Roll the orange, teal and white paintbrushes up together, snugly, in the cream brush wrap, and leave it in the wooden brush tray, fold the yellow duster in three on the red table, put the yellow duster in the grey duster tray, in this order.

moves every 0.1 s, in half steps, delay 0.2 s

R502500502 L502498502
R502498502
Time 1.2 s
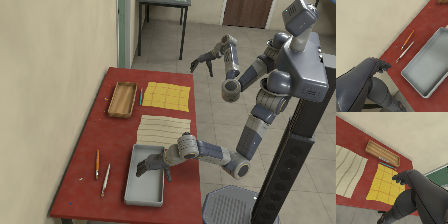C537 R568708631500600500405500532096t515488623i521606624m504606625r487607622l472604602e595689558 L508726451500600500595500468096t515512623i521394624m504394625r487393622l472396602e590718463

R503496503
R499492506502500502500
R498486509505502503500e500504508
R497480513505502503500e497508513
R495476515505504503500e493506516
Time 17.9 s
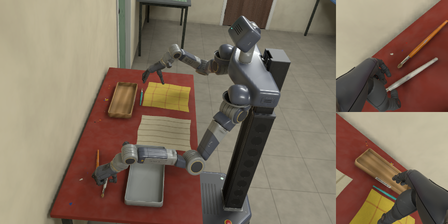C537 R498739648500600500400500504096t515488623i521606624m504606625r487607622l472604602e579728687 L451777480500600500600500498020t517478607i517429608m506456574r490460566l479461560e551745490

L502510500
L502510500
L502510500
L502510500
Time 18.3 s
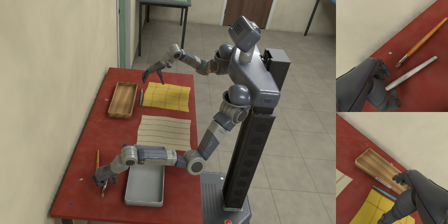C537 R498739648500600500400500504096t515488623i521606624m504606625r487607622l472604602e579728687 L451779480500600500600500498020t517478607i517429608m506456574r490460566l479461560e552746490

L502508500
L502508500
L502508498
L502508498
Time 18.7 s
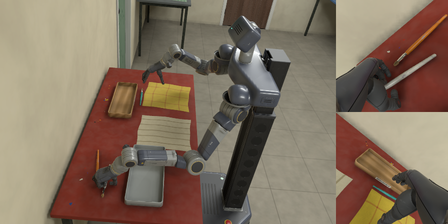C537 R498739648500600500400500504096t515488623i521606624m504606625r487607622l472604602e579728687 L451782480500600500600500498020t517478607i517429608m506456574r490460566l479461560e552746491

L502508500
L502510500
L502514500i499499500
L502498500
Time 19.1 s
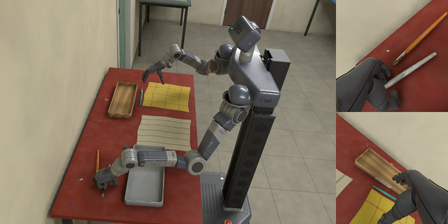C537 R499739648500600500400500503096t515488623i521606624m504606625r487607622l472604602e579728687 L451783480499600500600501498020t517478607i517429607m506456574r490460566l479461560e553747491

hold
hold
hold
hold
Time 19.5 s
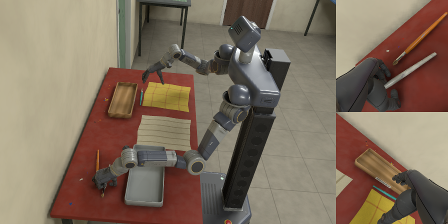C537 R498739648500600500400500503096t515488623i521606624m504606625r487607622l472604602e579728687 L451783480500600500600500498020t517478607i517429607m506456574r490460566l479461560e552747491

Li500500501
Lt501495500i501505501
L502500500
Li500505500
Lt500498500i500505500
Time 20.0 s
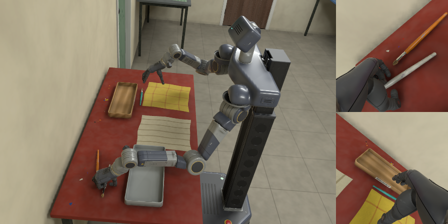C537 R499739648500600500400500504096t515488623i521606624m504606625r487607622l472604602e579728687 L451783480500600500600500498019t517477607i517429608m506456574r490460566l479461560e552747491

Li501505500
Lt500498500i501505500
Lt500497500i500505500
Lt500496500i500505500
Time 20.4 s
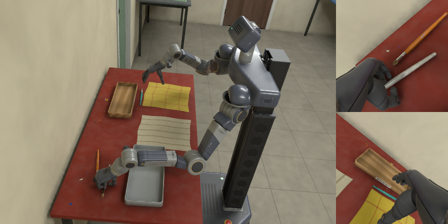C537 R498739648500600500400500504096t515488623i521606624m504606625r487607622l472604602e579728687 L451783480500600500600500498011t517472607i518436608m506456574r490460566l479461560e552747491

Lt500496500i500505500
Lt500496499i501505500
Lt500500499i500501499l500500499
Lt501498498i501503498m500500498r500500498l500500498
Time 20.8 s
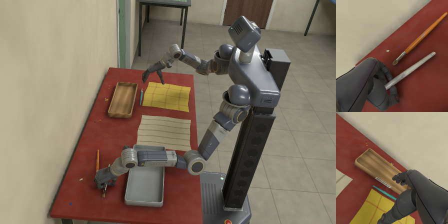C537 R499739648500600500400500504096t515488623i521606624m504606625r487607622l472604602e579728687 L451783480500600500600500498005t517469607i518441608m506457574r490460566l479461560e552747491

Lt501495497i501505497m500500497r500500497l500500497
Lm500500497l501500497
Lt500495498i501507498m500500497r500500497
Lt500495498i501507497m500500497r500500497l501499498
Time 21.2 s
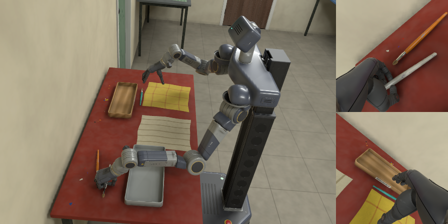C537 R498739648500600500400500503096t515488623i521606624m504606625r487607622l472604602e579728687 L451783480500600500600500498004t518468606i519442607m506456572r490460564l479461558e552747491

L504498500m500500497l500500498
Lm500500497r499500497l500500498
hold
L502498498m500500497r500499497l500499498
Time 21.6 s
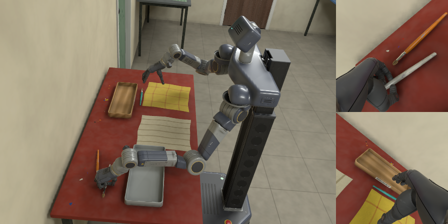C537 R498739648500600500400500504096t515488623i521606624m504606625r487607622l472604602e579728687 L452783480500600500600500498003t518467606i519442608m506456569r491460561l479460555e553747491

hold
Lm500500497r500499498l500499498
hold
hold
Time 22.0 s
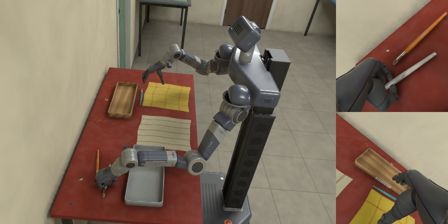C537 R498739648500600500400500504096t515488623i521606624m504606625r487607622l472604602e579728687 L452783480500600500600500498003t518467606i518442608m506456565r490459558l479459553e553747491

Lm500499499r500499499l500499499
hold
hold
L502494500
L502488500
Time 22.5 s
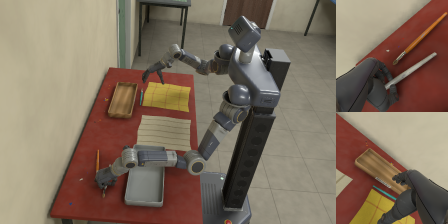C537 R499739648500600500400500503096t515488623i521606624m504606625r487607622l472604602e579728687 L452783480500600500600500498003t518467606i518442608m506456563r490458556l478458551e553747491

L502472498
L502458500
L506446504
L509440513
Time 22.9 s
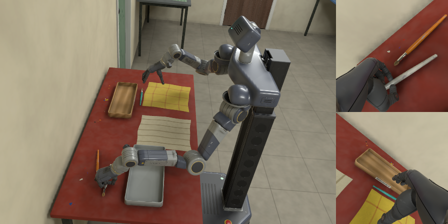C537 R498739648500600500400500504096t515488623i521606624m504606625r487607622l472604602e579728687 L452781480500600500600500498003t518467606i519443608m506455563r490458556l478458551e552746491

L522452531
L537468554
L549486573
L557494584
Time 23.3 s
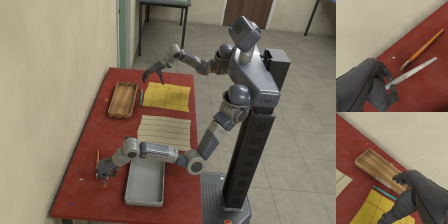C537 R498739648500600500400500503096t515488623i521606624m504606625r487607622l472604602e579728687 L453770482499600500600501498003t518467606i519443607m506455563r490458556l478458551e552746490

L558500588
L558500588
L559500586
L558500588
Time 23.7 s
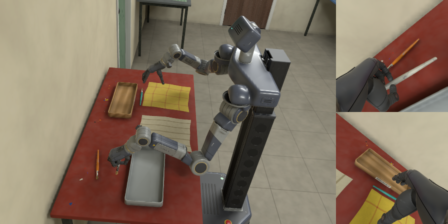C537 R499739648500600500400500504096t515488623i521606624m504606625r487607622l472604602e579728687 L466767501499600499600501498003t518467606i519443607m506455563r490458556l478458551e560753497

L558500588e529516524
L559500586
L557498586
L557500586
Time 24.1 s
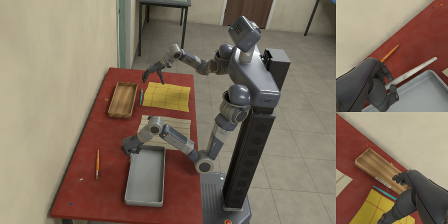C537 R498739648500600500400500504096t515488623i521606624m504606625r487607622l472604602e579728687 L479767521499600499600501498002t518467606i519443607m506455563r490458556l478458551e568759504

L559500586
L559500586
L559500586
L559500586
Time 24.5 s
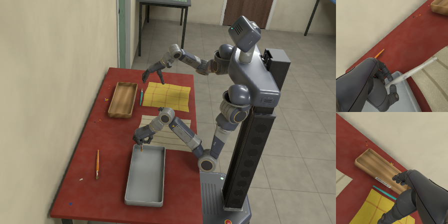C537 R498739648500600500400500503096t515488623i521606624m504606625r487607622l472604602e579728687 L491767541499600499600501498002t518467606i519443607m506455563r490458556l478458551e573762510

L557506584
L553516580
L548534569
L540550559
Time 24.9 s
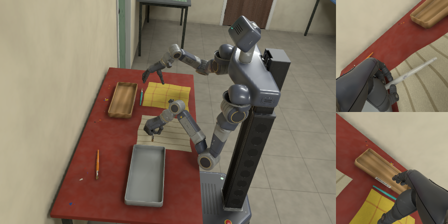C537 R499739649500600500400500504096t515488623i521606624m504606625r487607622l472604602e579728687 L502767558499600499600501498002t518467606i519443607m506455563r490458556l478458551e575762514

L531554542
L520548525502502500500
L511530513
L504514502
